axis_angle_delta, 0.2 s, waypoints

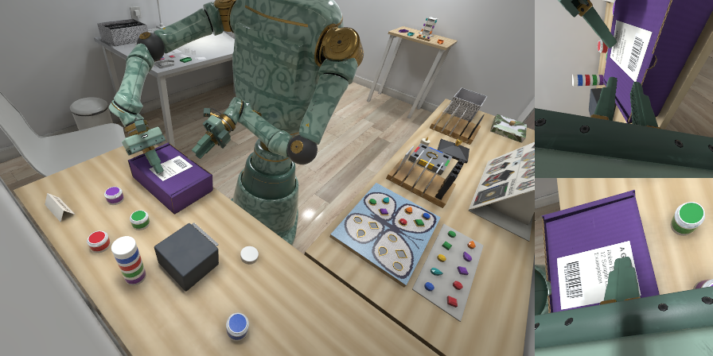R 547 -43 891, 3 65 -76, 100 -3 2, 0. L 417 -9 911, 90 0 -44, -44 1 -90, 20. Base. Camera 886 619 1496, -61 -43 -66, -65 76 10

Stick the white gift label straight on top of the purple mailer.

right position: -1.0 0.0 0.5; rotation: -0.96 0.29 -0.03 0.7; gripper: 0.0
left position: 0.1 3.7 1.6; rotation: 0.04 0.00 1.00 7.0; gripper: 3.0
base: 0.0 0.0 0.0
